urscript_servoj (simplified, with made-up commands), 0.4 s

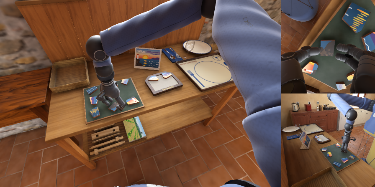R joints 103 8 -108 113 -70 5 141, 582 124 31, 0 0 -100, 59 81 0, 45, tips 0 -34 159, 15 33 161, -15 33 161. Torso joints 583. Camera 135 -6 627, 66 -4 -75, -5 -100 0
servoj([1.7943, 0.1370, -1.8862, 1.9802, -1.2273, 0.0917, 2.4522])
rq_move(180)
set_thumb([0.000, -0.034, 0.159])
set_index([0.015, 0.033, 0.161])
set_middle([-0.015, 0.033, 0.161])
set_torso([0.583])

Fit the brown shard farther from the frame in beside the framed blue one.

servoj([1.7835, 0.1357, -1.8926, 1.9778, -1.2236, 0.0790, 2.4497])
set_thumb([0.000, -0.035, 0.159])
